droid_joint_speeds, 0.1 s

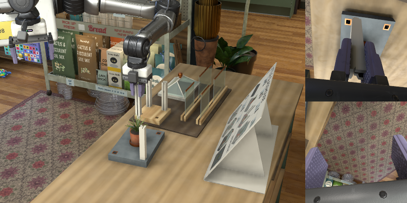R joints 102 8 -86 82 -79 97 -104, 516 50 390, 0 0 -100, 0 -100 0, 94. L joints 58 74 -69 118 78 -86 4, 417 392 172, 0 0 -100, 62 79 0, 17. Torso joints 597. Base. Camera 1707 65 840, -85 25 -47, 29 96 -1

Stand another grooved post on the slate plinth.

[0.00, 0.00, 0.00, -0.01, 0.00, 0.00, -0.01, 0.00, -0.06, -0.23, -0.05, -0.05, -0.16, 0.02, 0.21, 0.99, 0.000, 0.000, 0.000, 0.00]
